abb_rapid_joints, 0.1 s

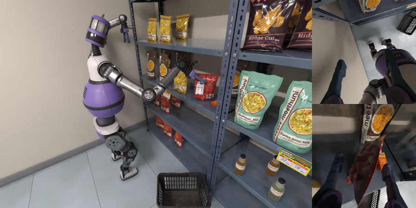R joints 43 49 -12 87 -153 74 28, 646 -561 1081, 72 -34 -60, -43 -90 0, 100. L joints 159 35 -129 86 -39 105 -142, 409 260 1346, 0 0 -100, 0 -100 0, 100. Torso joints 265. Camera -188 -1311 1482, 43 77 -48, 85 -52 -8
T_ROB_R: MoveAbsJ [42.6,48.8,-12.4,86.7,-152.9,74.1,28.3], vmax, fine, tool0;
T_ROB_R: g_MoveTo 100.0;
T_ROB_L: MoveAbsJ [159.2,35.2,-128.5,85.7,-39.5,104.9,-142.1], vmax, fine, tool0;
T_ROB_L: g_MoveTo 100.0;
Set_torso [265.0];

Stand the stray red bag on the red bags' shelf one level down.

T_ROB_R: g_MoveTo 60.0;
